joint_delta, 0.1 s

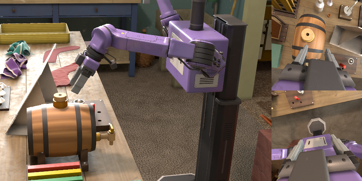R joints 161 20 79 82 96 146 -170, 289 -41 500, 0 0 -100, 0 -100 0, 94. L joints 135 56 54 86 -57 -79 48, 630 365 268, 51 -1 -86, 0 -100 1, 60. Torso joints 658. Camera 778 1874 874, -22 -90 -38, -97 22 4

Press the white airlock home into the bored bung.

R501499498497499502496500 L512496491615454518617500 T499
